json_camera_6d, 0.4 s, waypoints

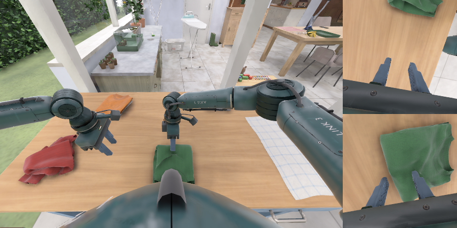R 7 134 573, 1 87 49, 1 49 -87, 50. L -222 120 462, 17 70 69, 1 70 -71, 38. Base. Head 0 45. Camera 1373, 0 -71 -70
{"right": {"position": [0.007, 0.134, 0.573], "rotation": [1.000, -0.013, 0.008, 0.014, 0.494, -0.869], "gripper": 0.050}, "left": {"position": [-0.222, 0.120, 0.462], "rotation": [0.985, -0.128, -0.119, 0.006, 0.704, -0.710], "gripper": 0.038}, "base": [0.000, 0.000, 0.000], "head": [0.001, 0.779]}

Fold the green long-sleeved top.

{"right": {"position": [0.007, 0.156, 0.595], "rotation": [1.000, -0.012, 0.009, 0.014, 0.496, -0.868], "gripper": 0.050}, "left": {"position": [-0.222, 0.120, 0.462], "rotation": [0.985, -0.129, -0.119, 0.006, 0.704, -0.710], "gripper": 0.038}, "base": [0.000, 0.000, 0.000], "head": [0.001, 0.781]}
